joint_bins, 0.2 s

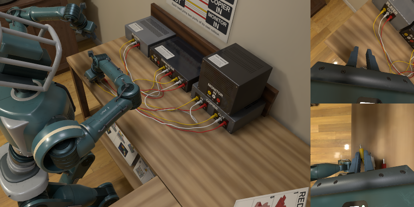R joints 91 -14 -98 75 102 -53 -17, 348 263 15, -11 49 -87, 97 22 0, 11. L joints 133 71 -106 123 -96 100 -99, 415 354 204, 42 28 -86, 57 -82 0, 23. Torso joints 257. Base. Camera 1 -793 993, 39 55 -73, 83 -56 2

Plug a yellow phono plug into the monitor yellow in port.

130 129 130 131 128 127 131 0 128 128 128 128 128 128 128 53 128 128 128 128
